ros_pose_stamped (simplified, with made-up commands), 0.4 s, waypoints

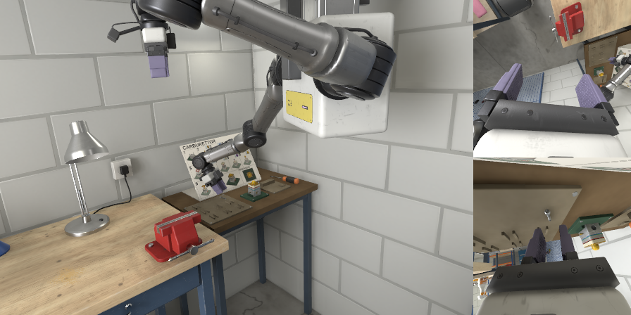R 269 -629 46, -47 23 -85, -63 -76 14, 27. L 448 -30 621, 0 0 -100, 0 -100 0, 94. Base. Camera 385 841 618, -13 -95 -27, -99 16 -6
right_pose: {position: {x: 0.2687, y: -0.6288, z: 0.0461}, orientation: {x: -0.899, y: 0.344, z: 0.269, w: 0.023}}
right_gripper: {position: 0.0266}
left_pose: {position: {x: 0.4480, y: -0.0298, z: 0.6209}, orientation: {x: 1.000, y: 0.000, z: 0.000, w: 0.000}}
left_gripper: {position: 0.0940}
base: {forward: 0.0000, left: 0.0000, turn_left: 0.000}

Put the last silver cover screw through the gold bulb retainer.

right_pose: {position: {x: 0.2655, y: -0.6312, z: 0.0268}, orientation: {x: -0.917, y: 0.302, z: 0.248, w: 0.083}}
right_gripper: {position: 0.0200}
left_pose: {position: {x: 0.4478, y: -0.0299, z: 0.6208}, orientation: {x: 1.000, y: 0.000, z: 0.000, w: 0.000}}
base: {forward: 0.0001, left: 0.0001, turn_left: 0.000}
